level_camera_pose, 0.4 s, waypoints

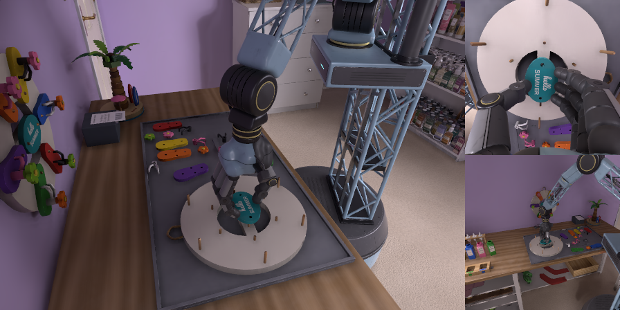R 31 500 534, 0 100 0, -96 0 -29, 44, tips 0 -33 176, 30 30 178, 0 34 177, -30 29 178. Camera 579, 0 57 82, 100 -1 0
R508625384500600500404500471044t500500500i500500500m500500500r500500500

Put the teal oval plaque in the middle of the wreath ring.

R507626384500600500404500472029t500512497i500493498m500498500r500493498
